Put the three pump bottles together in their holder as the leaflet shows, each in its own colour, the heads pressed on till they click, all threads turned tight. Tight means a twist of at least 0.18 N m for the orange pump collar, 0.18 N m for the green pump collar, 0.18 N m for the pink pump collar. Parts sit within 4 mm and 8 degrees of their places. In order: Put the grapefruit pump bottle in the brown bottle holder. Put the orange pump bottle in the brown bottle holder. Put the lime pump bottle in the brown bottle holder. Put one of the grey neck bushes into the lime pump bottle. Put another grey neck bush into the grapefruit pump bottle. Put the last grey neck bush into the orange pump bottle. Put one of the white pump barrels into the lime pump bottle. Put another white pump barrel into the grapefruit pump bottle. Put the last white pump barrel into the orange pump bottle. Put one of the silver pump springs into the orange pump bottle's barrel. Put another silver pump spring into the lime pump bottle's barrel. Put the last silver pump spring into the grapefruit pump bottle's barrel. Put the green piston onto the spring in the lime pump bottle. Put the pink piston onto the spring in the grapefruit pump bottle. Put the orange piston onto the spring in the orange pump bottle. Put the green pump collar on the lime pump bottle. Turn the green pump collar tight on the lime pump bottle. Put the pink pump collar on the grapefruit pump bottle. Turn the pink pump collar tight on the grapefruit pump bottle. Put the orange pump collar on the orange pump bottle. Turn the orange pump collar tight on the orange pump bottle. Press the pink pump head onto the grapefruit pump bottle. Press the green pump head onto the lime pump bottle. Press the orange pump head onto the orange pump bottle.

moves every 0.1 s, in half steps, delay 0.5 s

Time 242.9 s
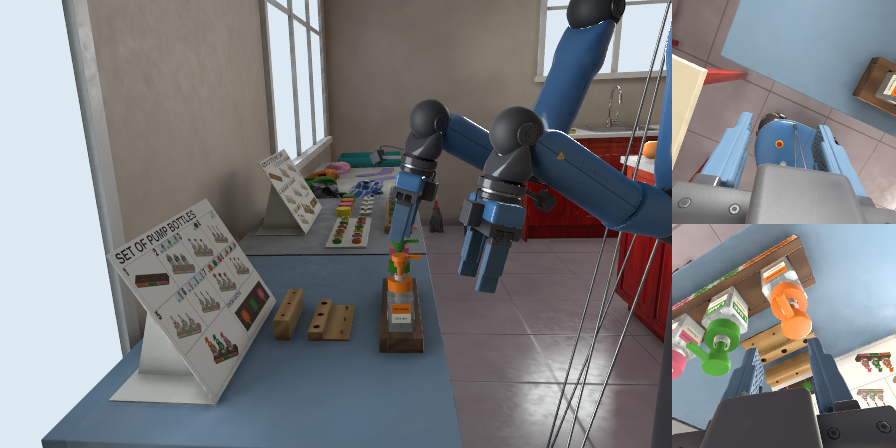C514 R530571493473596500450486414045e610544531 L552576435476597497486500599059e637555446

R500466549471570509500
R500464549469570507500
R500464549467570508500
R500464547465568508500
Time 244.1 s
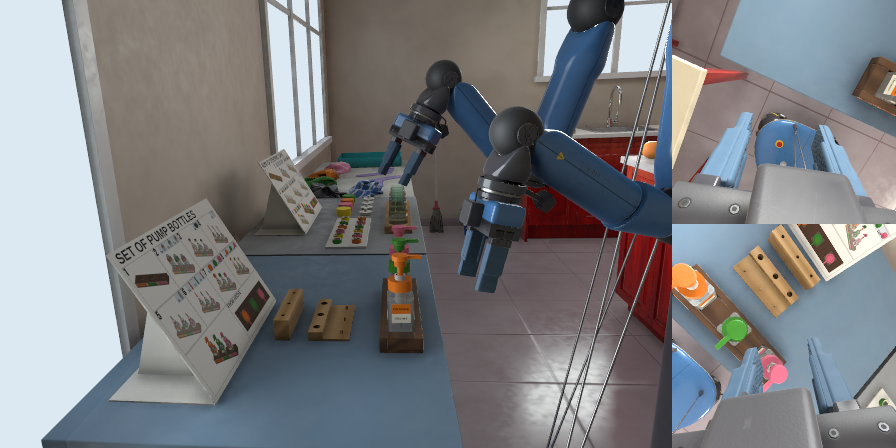C514 R530548524451587495431465563045e617549544 L552576435476597497486500599059e637555446

R501484518482526501500
R499492508490514502500
hold
hold
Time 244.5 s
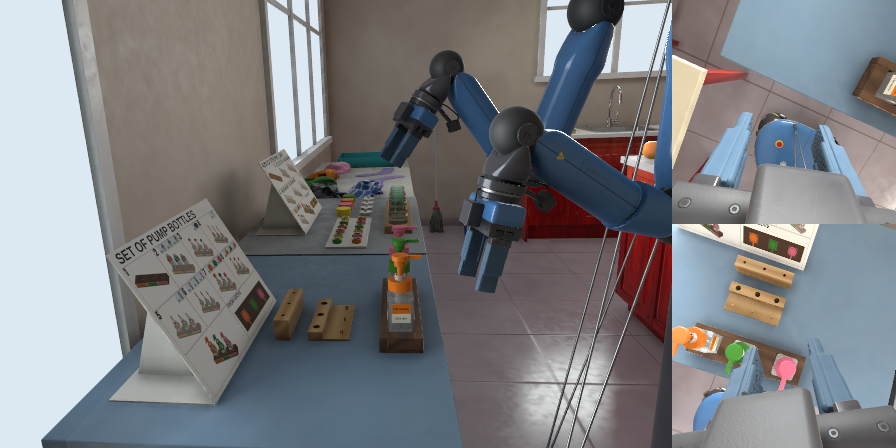C514 R530540535444582492475492596045e617550548 L552576435476597497486500599059e637555446

hold
hold
hold
hold
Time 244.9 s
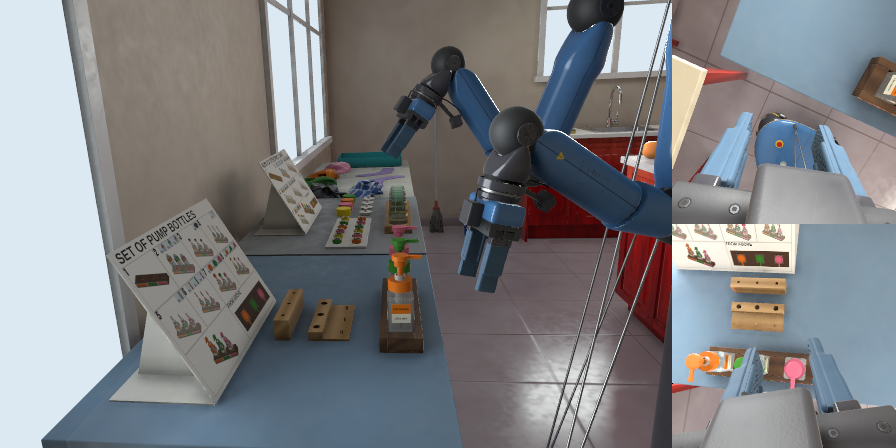C514 R530538538442581492487500599045e617550549 L552576435476597497486500599059e637555446

hold
hold
hold
hold
